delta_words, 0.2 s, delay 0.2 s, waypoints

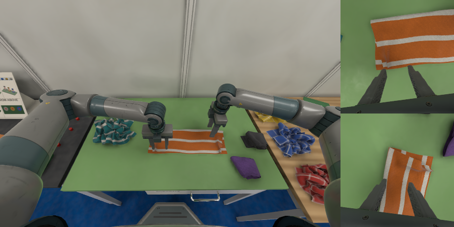R 230 594 403, 0 100 -1, -3 -1 -100, 56. L -54 601 308, 0 100 1, 100 0 1, 57. Base. Head 0 48. Camera 1467, 0 75 67, 100 0 0

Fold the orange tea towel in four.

R left 10 down 1 away 12 cw 12 L right 5 down 1 near 1 tipaway 0 B500500500 E501500
